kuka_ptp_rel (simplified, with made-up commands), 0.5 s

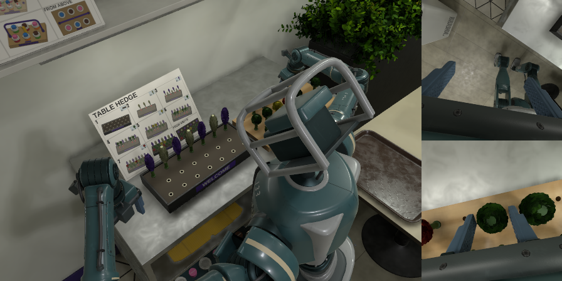R joints 77 94 -86 66 97 -63 -10, 367 -722 940, 31 -12 -94, -33 -94 1, 52. L joints 130 64 -96 110 117 -112 50, 361 297 1183, 1 0 -100, 0 -100 0, 110. Torso joints 399. Base. Camera -81 519 1897, 41 -57 -71, -84 -53 -6

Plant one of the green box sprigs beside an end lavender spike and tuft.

R: PTP_REL {A1 -0.54, A2 -0.71, A3 -0.51, A4 -0.91, A5 0.37, A6 0.78, A7 -0.31}
